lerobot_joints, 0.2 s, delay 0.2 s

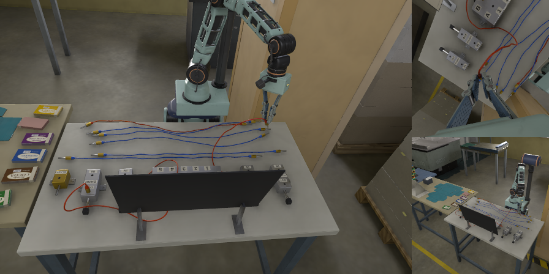R joints -77 9 -51 99 7 70 65, 412 232 1169, 9 5 -99, -64 -76 -10, 11. Torso joints 372. Base. Camera 1202 -153 1809, -72 14 -68, 11 99 9
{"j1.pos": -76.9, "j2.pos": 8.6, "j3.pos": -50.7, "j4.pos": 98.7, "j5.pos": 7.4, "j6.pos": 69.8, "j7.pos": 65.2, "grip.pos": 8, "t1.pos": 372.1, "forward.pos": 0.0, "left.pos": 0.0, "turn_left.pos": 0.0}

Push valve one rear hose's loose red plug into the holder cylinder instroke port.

{"j1.pos": -81.6, "j2.pos": 12.0, "j3.pos": -55.2, "j4.pos": 99.1, "j5.pos": -5.2, "j6.pos": 62.3, "j7.pos": 65.2, "grip.pos": 0, "t1.pos": 372.6, "forward.pos": 0.0, "left.pos": 0.1, "turn_left.pos": 0.0}
